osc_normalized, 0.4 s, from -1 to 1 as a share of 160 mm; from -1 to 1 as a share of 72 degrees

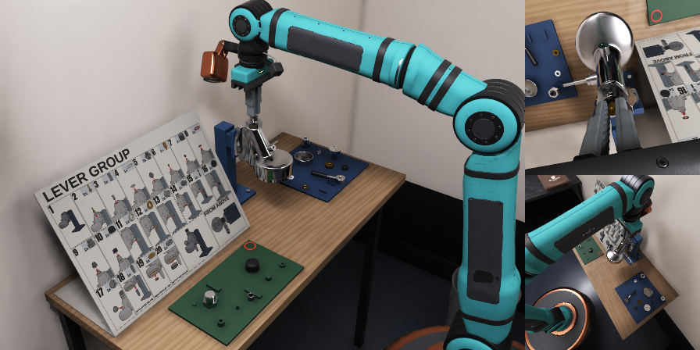R 635 277 305, 0 0 -100, -35 94 0, 8. Base. Camera -399 919 906, 70 -45 -55, -55 -84 -1

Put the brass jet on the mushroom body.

[-0.004, -0.003, -0.010, 0.000, 0.000, 0.000, 0.99, 0.000, 0.000, 0.000]
